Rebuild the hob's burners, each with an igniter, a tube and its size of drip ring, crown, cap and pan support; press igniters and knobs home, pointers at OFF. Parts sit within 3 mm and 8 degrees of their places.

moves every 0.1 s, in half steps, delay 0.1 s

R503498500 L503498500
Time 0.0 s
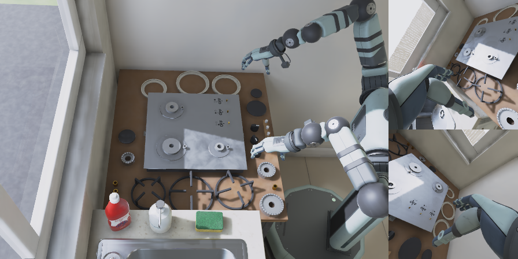C554 R575775522500600500403500525081t513490603i518589604m503590605r489590602e661713541 L576774423500600500597500476081t513510603i518411604m503411605r489410602e628721358

B503499505
B511498519
B522497538
B531496553
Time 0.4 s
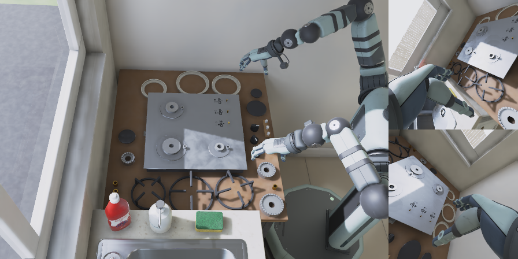C554 R571774519500600500402499521081t513490603i518589604m503590605r489590602e657713541 L576773420499600500598501480081t513510603i518411604m503411605r489410602e628721357

B535496560
B536496561
B532496555
B525497543
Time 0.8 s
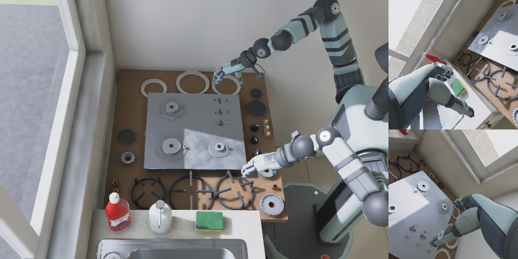C554 R544775501501600500400501504081t513490603i518589604m503590605r489590602e629713538 L566774404500600500600500497081t513510603i518411604m503411605r489410602e631721352

B514499525
hold
hold
hold
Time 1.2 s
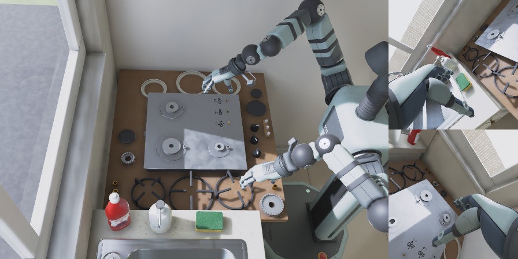C554 R537775492500600501400500497081t513490603i518589604m503590605r489590602e615712534 L565774398500600500600500504081t513510603i518411604m503411605r489410602e633721349

hold
hold
hold
hold
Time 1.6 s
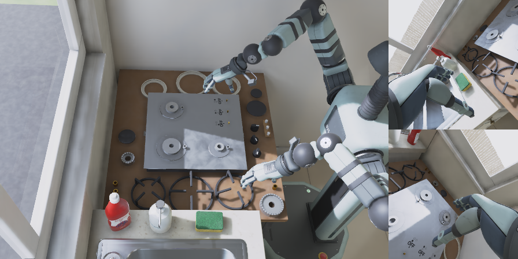C554 R537775493500600500400500498081t513490603i518589604m503590605r489590602e615713534 L565774398500600500600500503081t513510603i518411604m503411605r489410602e633721349

R506498500 L506498500
hold
hold
hold
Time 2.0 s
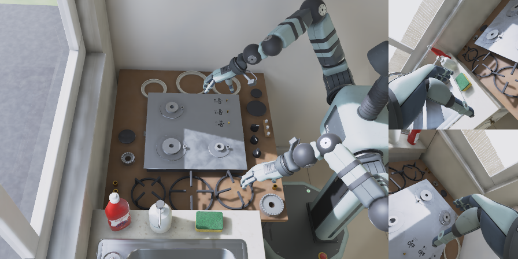C554 R537775493500600501400500498081t513490603i518589604m503590605r489590602e615713534 L566774398500600500600500503081t513510603i518411604m503411605r489410602e633721349

Rr500495501
Ri501500500m501500500r500472498
Ri502500500m502500500r501448478
Rr502452460
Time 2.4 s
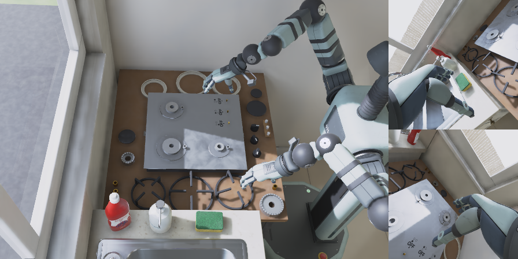C554 R537775493500600501400500498081t513490603i518589604m504590605r490574603e615713534 L565774398500600500600500503081t513510603i518411604m503411605r489410602e633721349

Rr501472457
Rr501492475
hold
Rr500500495
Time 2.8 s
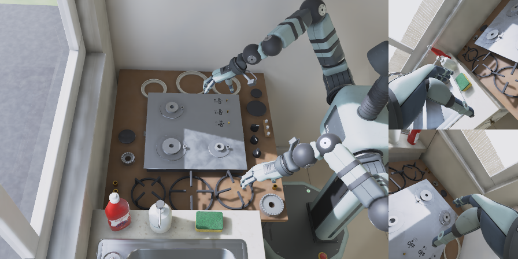C554 R537775493500600501400500498081t513489603i520589604m505590605r491534560e615713534 L566774398500600500600500503081t513510603i518411604m503411605r489410602e633721349

R508506504500494500500t500503501i500494501m500497500r500500496
R525524508500482500500t500506501i500491501m500493500
R540540513500462500500t500509501i500488501m500490500
R551554517498440501500t500511501i500489500m500489500
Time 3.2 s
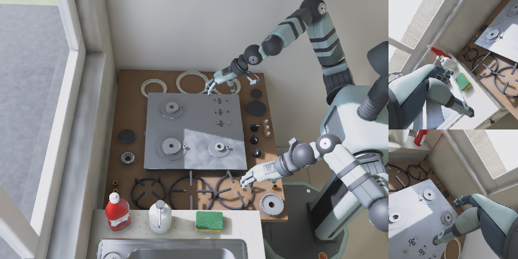C554 R540778494500600501401500488078t513493604i520582605m505585605r492534556e616714537 L565774398500600500600500503081t513510603i518411604m503411605r489410602e633721349

R555558519498424501500t500511500i500489500m500489500
R552558518500416500500t500511500i500489500m500489500
R548554517500416500500t500510500i500489500m500489500
R549554514500416500500t500511500i500490500m500488500
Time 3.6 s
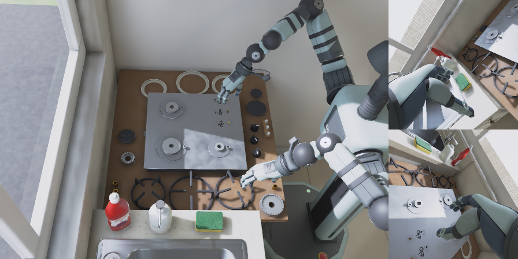C554 R551791497500600500422500437052t513506605i520568606m505572605r492534556e621724555 L566774398500600500600500503081t513510603i518411604m503411605r489410602e633721349

R551556514500416500500t500511500i500495500m500489500e499546533
R555560516500416500500i500496500m500495500e490538519
R562570518500424500500t500503500m500497500
R571580521500446500500t500499500
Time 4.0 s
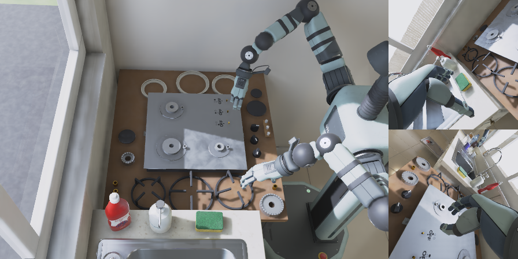C554 R562804500500600500473500404031t513517605i520561606m505561605r492534556e621734563 L566774398500600500600500503081t513510603i518411604m503411605r489410602e633721349

R576586522500470500500t500507499i500495499m500495499r500500499
R583592524t500502500i501500500m500499500r500501500
R578590523i500501500r500500501
R568588521501500502500r500500501
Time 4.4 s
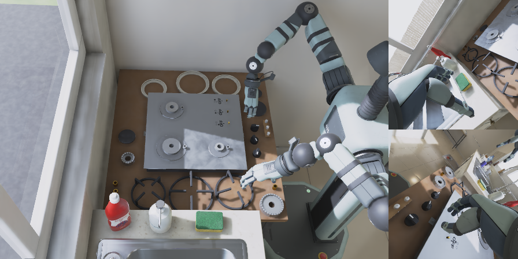C554 R578823505500600500492500400025t513520604i520558605m505558605r492534555e624742569 L566774398500600500600500503081t513510603i518411604m503411605r489410602e633721349

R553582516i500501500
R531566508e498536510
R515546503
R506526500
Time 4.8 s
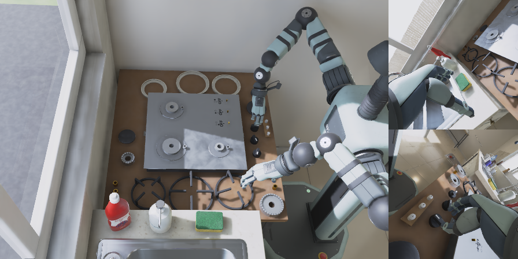C554 R588839508500600500493500400028t513519605i520560605m505559605r492534556e628752574 L566774398500600500600500503081t513510603i518411604m503411605r489410602e633721349

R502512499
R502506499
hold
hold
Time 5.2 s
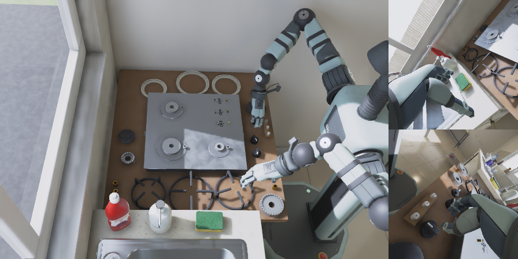C554 R588842508500600500493500400028t513519605i520560605m505559605r492534556e626753573 L566774398500600500600500503081t513510603i518411604m503411605r489410602e633721349

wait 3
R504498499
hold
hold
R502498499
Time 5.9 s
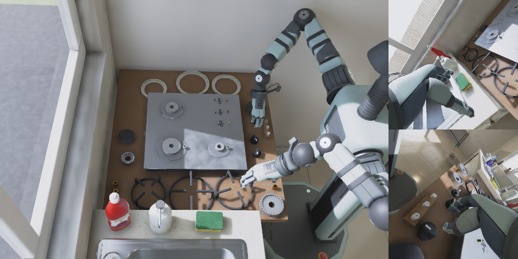C554 R588842508500600500493500400028t513519605i520560605m505559605r492534556e626753573 L566774398500600500600500503081t513510603i518411604m503411605r489410602e633721349

hold
R502496499
R503488500
R503478503
R508478519500492500500
R515484537500486500500
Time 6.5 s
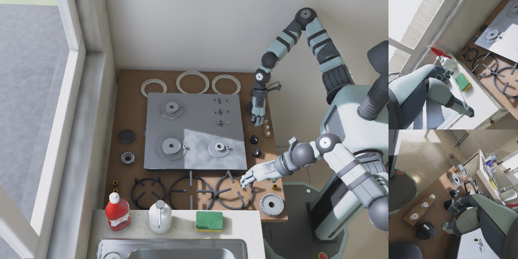C554 R588839508500600500493500400028t513519605i520560605m505559605r492534556e627753574 L566774398500600500600500503081t513510603i518411604m503411605r489410602e633721349

R515500542500488500500
R514514535
R510516521
R504512507
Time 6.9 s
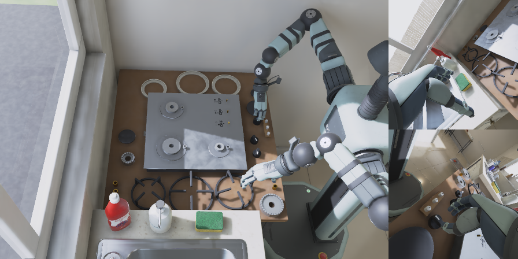C554 R591840516500600500500500400028t513519605i520560605m505559605r492534556e634755576 L566774398500600500600500503081t513510603i518411604m503411605r489410602e633721349

R501508502
R502504499
hold
hold
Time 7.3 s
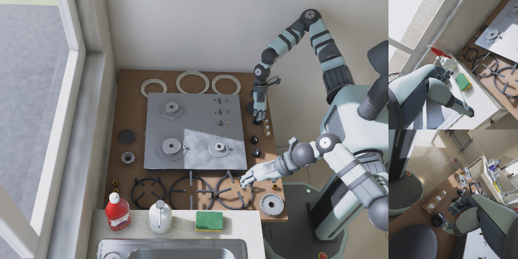C554 R591842517500600500500500400028t513519605i520560605m505559605r492534556e633756577 L565774398500600500600500503081t513510603i518411604m503411605r489410602e633721349

hold
R504512499500502500500
R504526499500504500500
R504530499
R502524499
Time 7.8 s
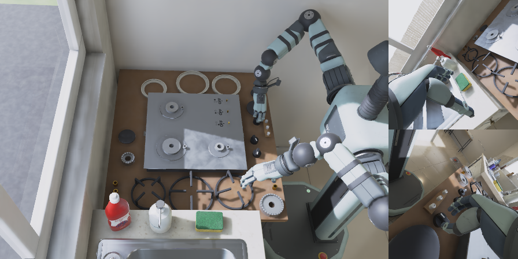C554 R591845517500600500499500400028t513519605i520560605m505559605r492534556e633757576 L566774398500600500600500503081t513510603i518411604m503411605r489410602e633721349

R502514499
hold
hold
hold
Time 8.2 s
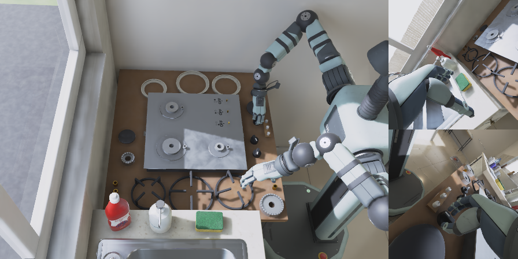C554 R591848517500600500498500400028t513519605i520560605m505559605r492534556e630757576 L566774398500600500600500503081t513510603i518411604m503411605r489410602e633721349

Rt500504500i500496500m500496500
Rt500506500i500495500m500495500
Ri500495500m500495500
Rt500505500i500495500m500495500
Rt500505500i500495500m500495500
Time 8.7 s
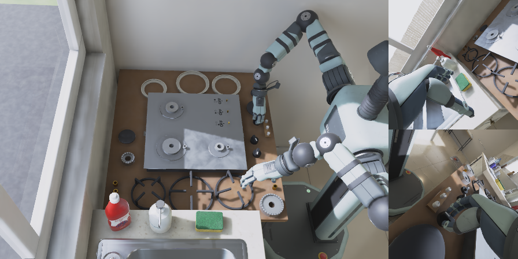C554 R591848517500600500498500400019t513524605i520555605m505555605r492534556e630757576 L566774398500600500600500503081t513510603i518411604m503411605r489410602e633721349

Rt500505500i500495500m500495500
Rt500505500i500495500m500495500
Rt500502500i500494500m500495500
Rt500505498i499498499m500498499r500500499
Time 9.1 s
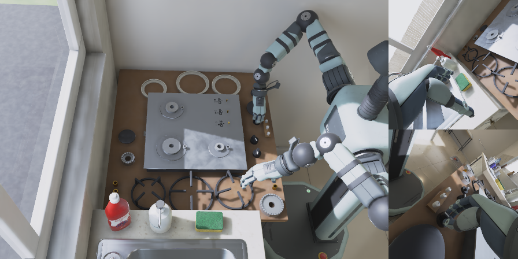C554 R591848517500600500498500400010t513528605i520550606m505550606r492534556e631757576 L566774398500600500600500503081t513510603i518411604m503411605r489410602e633721349

Rt501512496i499496498m500496497r500500498
Rt502519493i498494497m500494496r500500497
Rt502518493i499493497m500493496
Ri498491497m499492496r500500498
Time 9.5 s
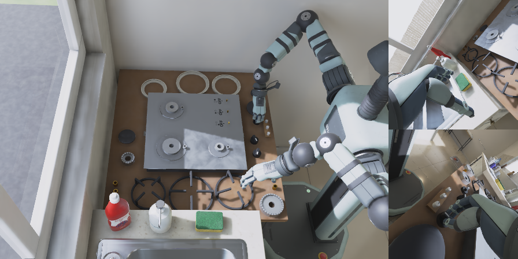C554 R591848517500600500498500400008t513529605i520550605m505549605r492534554e631757576 L566774398500600500600500503081t513510603i518411604m503411605r489410602e633721349

Rr500500498
Rr500500498
Rr500500498
hold
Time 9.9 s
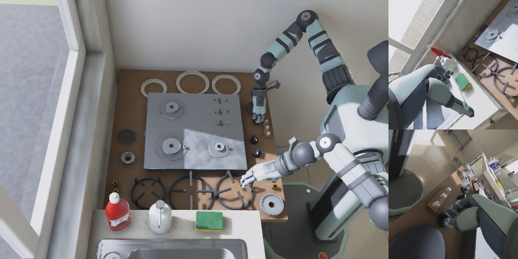C554 R591848517500600500498500400007t513530604i519550605m505549605r492534552e631757576 L566774398500600500600500503081t513510603i518411604m503411605r489410602e633721349

R502492499r500500498
R503482500
R502466499
R499450496t501516494r500501498e521498506
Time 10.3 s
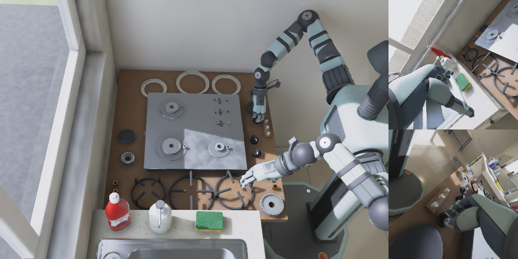C554 R591846517500600500498500400007t513530604i519550606m505549605r492534549e632757576 L565774398500600500600500503081t513510603i518411604m503411605r489410602e633721349

R486438480
R467430458
R446434443500508500500
R435452442500522500500r500501499
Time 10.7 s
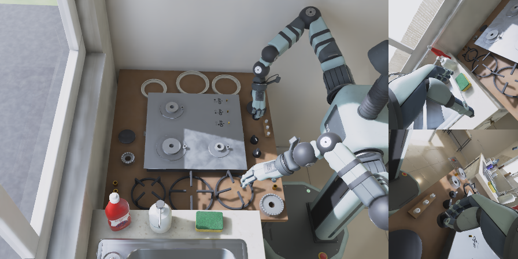C554 R586832511500600500498500400007t513530604i519550606m505549605r492535548e631752575 L566774398500600500600500503081t513510603i518411604m503411605r489410602e633721349

R438470458500542500500
R456482479498564501500
R472488495498580501500
R476492502498586501500
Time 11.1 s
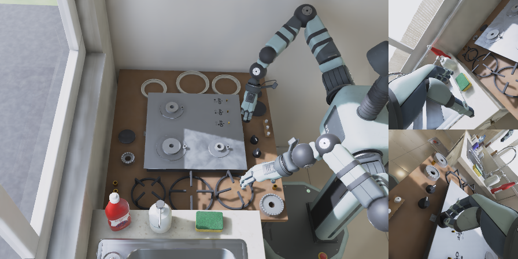C554 R574827504500600500462500408007t513530604i519550606m505549605r492536547e625746571 L565774398500600500600500503081t513510603i518411604m503411605r489410602e633721349

R477492504498584501500
R478494505500584500500e480478483
R480494507500584500500e463460466
R482494507499586498500e445440442
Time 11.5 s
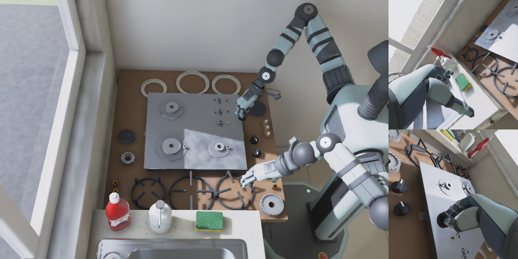C554 R569825505500600500415500447007t513530604i519550606m505549605r492536547e624744570 L566774398500600500600500503081t513510603i518411604m503411605r489410602e633721349

R485494510499584498500
R486496512500582500500
R486496512500582500500
R486496512500584500500
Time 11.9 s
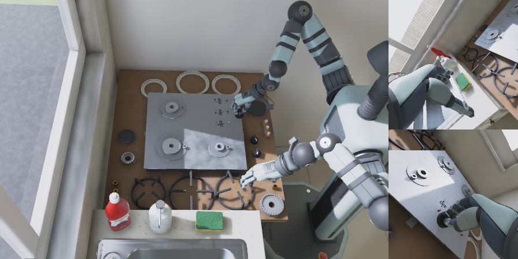C554 R565825508501600500400500506007t513530604i519550606m505549605r492536547e612730553 L566774398500600500600500503081t513510603i518411604m503411605r489410602e633721349

R488496513500584500500
R489496518500586500500e457488397
R488496520500584500500e465504425
R487498522500586500500
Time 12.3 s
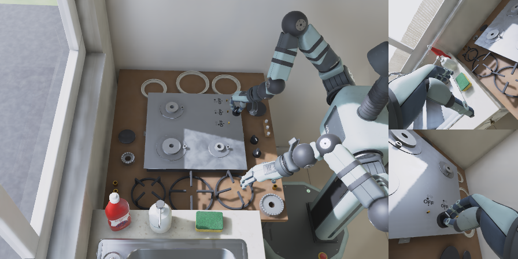C554 R562824511501600500422500563007t513530604i519550606m505549605r492536547e600722527 L566774398500600500600500503081t513510603i518411604m503411605r489410602e633721349

R488498523500586500500e476510441
R488498526500584500500e482510447
R486498530501576502500
R486502533500560500500e483518477
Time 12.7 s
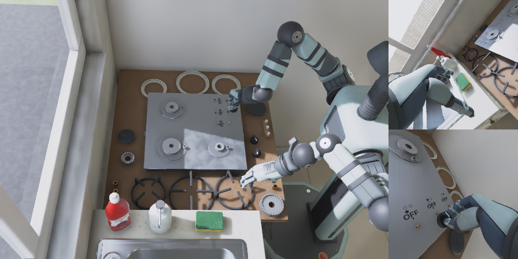C554 R559823516500600500473500596007t513530604i519550606m505549605r492536547e596724515 L565774398500600500600500503081t513510603i518411604m503411605r489410602e633721349

R491508529500540500500e489514481
R496510517500518500500e491510487
R501508504
R503506500
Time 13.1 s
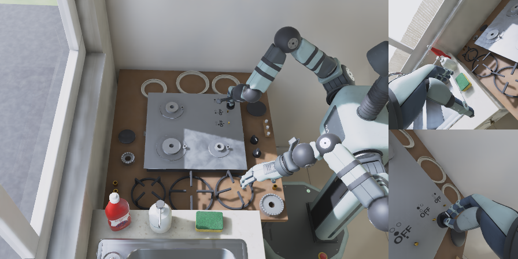C554 R557825520501600500498500600007t513530604i519550606m505549605r492536547e593726511 L565774398500600500600500503081t513510603i518411604m503411605r489410602e633721349

hold
hold
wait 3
R503500503t500516494m500492497
hold
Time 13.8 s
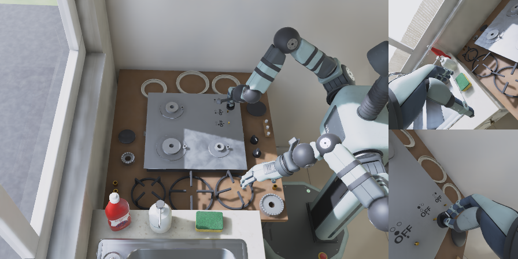C554 R557826520501600500497500600007t513530604i519550606m505549605r492536547e593727511 L566774398500600500600500503081t513510603i518411604m503411605r489410602e633721349

hold
hold
R496506501504500502500
R491516502510500505500
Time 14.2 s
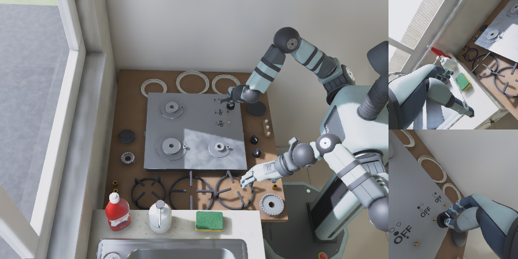C554 R557826521501600500497500600007t511530604i519549605m505550605r492536547e593727511 L566774398500600500600500503081t513510603i518411604m503411605r489410602e633721349

R493524501
R497526500504500502500
R501520502
R501512502t502515495
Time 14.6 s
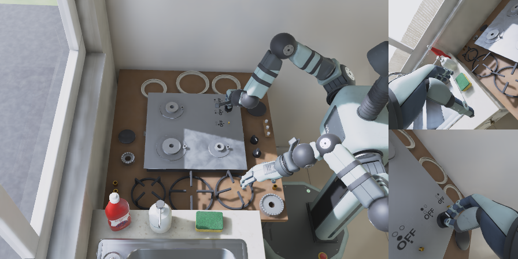C554 R555830521498600505497495600007t511530604i519549605m505550606r492536547e590731508 L565774398500600500600500503081t513510603i518411604m503411605r489410602e633721349

R501506502
hold
hold
hold
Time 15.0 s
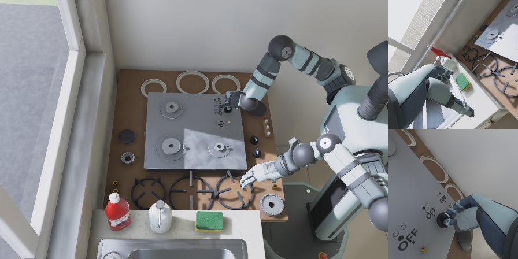C554 R555832521498600506497494600007t512530604i519549605m505549605r492536547e589733507 L566774398500600500600500503081t513510603i518411604m503411605r489410602e633721349

hold
R503502500501506502500
R503502500501510502500
R504504502
R505504503t503516494
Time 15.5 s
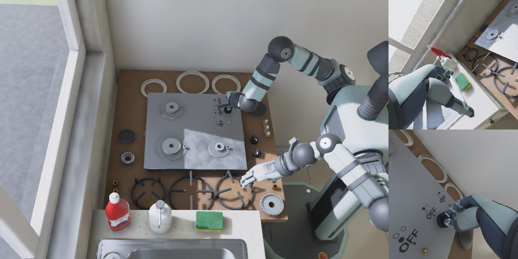C554 R555832521498600506501494600007t512530604i519549605m505549605r492536547e588734507 L566774398500600500600500503081t513510603i518411604m503411605r489410602e633721349

R505504506
R504504505
R501508502
R502510499
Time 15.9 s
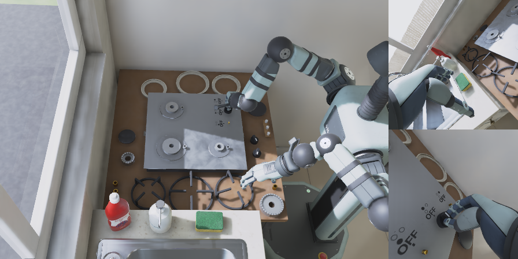C554 R555834521498600506502494600007t512530604i519549605m505549605r492536547e588734507 L566774398500600500600500503081t513510603i518411604m503411605r489410602e633721349

hold
hold
hold
R501504502t503518493i499490496m499491495
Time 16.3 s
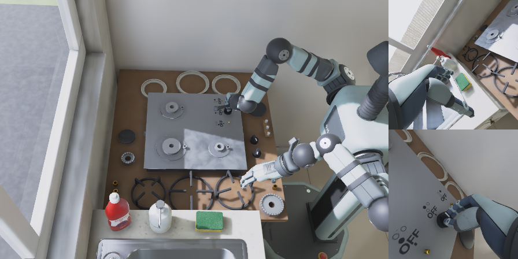C554 R555835521498600506502494600007t512530604i519549605m505549605r492536547e587735507 L565774398500600500600500503081t513510603i518411604m503411605r489410602e633721349

R502514499m499490495
R502522499
R502524496500500500500m500491496
R502528496
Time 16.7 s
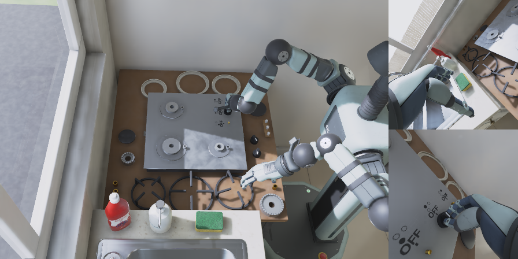C554 R555836521498600507502493600007t512530604i520549605m504549605r492536547e587737506 L566774398500600500600500503081t513510603i518411604m503411605r489410602e633721349

Rt502519492
hold
hold
R502526499
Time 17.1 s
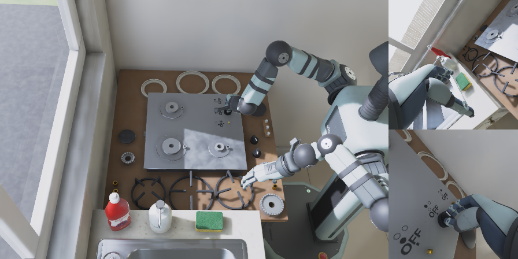C554 R555837521497600508502492600007t512531604i520550605m505550605r492536547e586738506 L566774397499600500600501503081t513510603i518411604m503411605r489410602e633721349

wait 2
R502516499t501509497i499495498m500495498
R502508499t500499500i500499500m500499500
R502506499i500501500m500501500
Rt500499500
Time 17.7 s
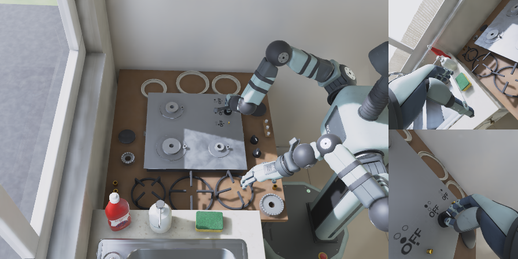C554 R555837521498600507502493600008t512531603i520551605m505551605r492536547e586737506 L566774398500600500600500503081t513510603i518411604m503411605r489410602e633721349

R503504497i500501500
R502500499t500498501m500501500
R503488500t500493501i500504500m500504500
R503478500t501491501i499505499m500505499r500499504
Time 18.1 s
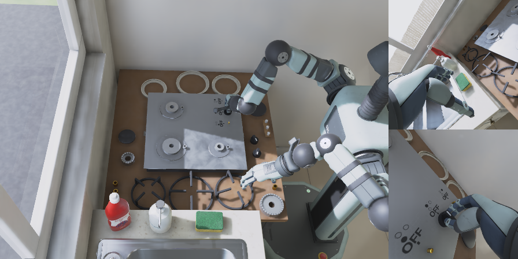C554 R555837521498600507502493600010t512530603i521553606m505553605r492536547e586737506 L566774398500600500600500503081t513510603i518411604m503411605r489410602e633721349

R503468500r500498505
R503470500t501496500i500502499m500501500r500498507
R501480502t500499500i500500501
Ri500499500r500500503
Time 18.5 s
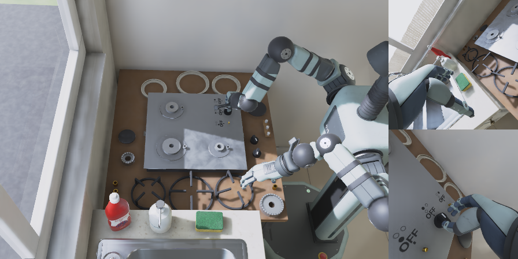C554 R555831521498600507502494600023t513522604i520558605m505558605r492534552e589733506 L566774398500600500600500503081t513510603i518411604m503411605r489410602e633721349

Rr500500502
Ri500499500
R503498500
R503490500e499494498 L504490502e497492503
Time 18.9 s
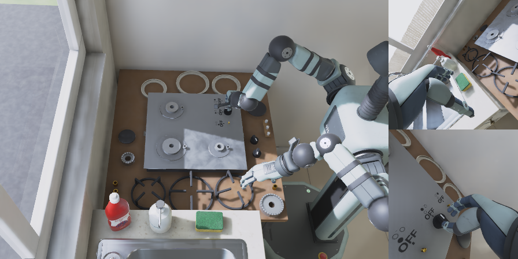C554 R555831521498600507502494600022t513522604i520557605m505557605r492534555e589732506 L565774398500600500600500503081t513510603i518411604m503411605r489410602e633721349

R503478500e499482498 L504478502e497478503
R503464503e497468500 L501462502e497464503
R503452503e500458500 L501452502e497458503
R501444502e503452500 L503444503e500454503
